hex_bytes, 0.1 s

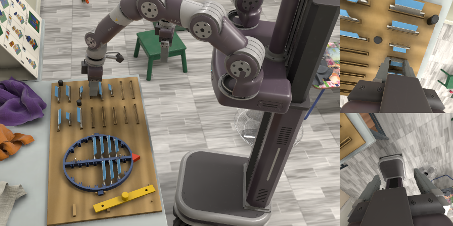R 38 984 1317, 0 100 0, 14 0 99, 94. L -230 1037 1143, -13 99 -3, -18 0 98, 39. Base. Camera 1072, 4 71 70, 100 -5 0

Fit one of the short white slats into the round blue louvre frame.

8008008008008008000008007FF8007F180480B960800800800
